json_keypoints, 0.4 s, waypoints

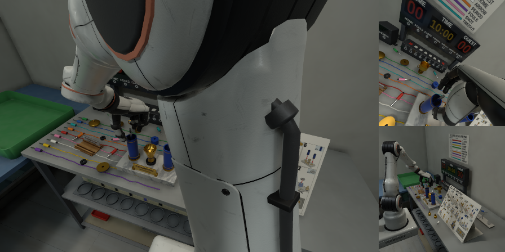R 467 417 179, 1 0 -100, 98 -18 1, 53, tips 21 29 177, 34 103 178, 9 103 177, -14 57 84, -31 58 75. Base. Camera 21 93 634, 77 16 -62, 27 -96 8
{"arm": {"points": [465.8, 417.6, 298.8, 431.5, 423.8, 178.3, 503.0, 411.0, 179.2], "thumb": [20.8, 29.2, 176.5], "index": [33.6, 103.4, 177.8], "middle": [8.6, 102.8, 177.5], "ring": [-13.8, 57.1, 84.0], "little": [-31.3, 57.6, 75.3]}, "base": [0.0, 0.0, 0.000]}

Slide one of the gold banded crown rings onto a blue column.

{"arm": {"points": [483.7, 435.2, 356.6, 446.6, 439.0, 236.4, 522.1, 431.7, 236.8], "thumb": [20.9, 27.8, 176.5], "index": [33.5, 104.4, 177.8], "middle": [8.6, 105.7, 177.5], "ring": [-14.1, 57.6, 89.9], "little": [-29.8, 55.6, 84.0]}}
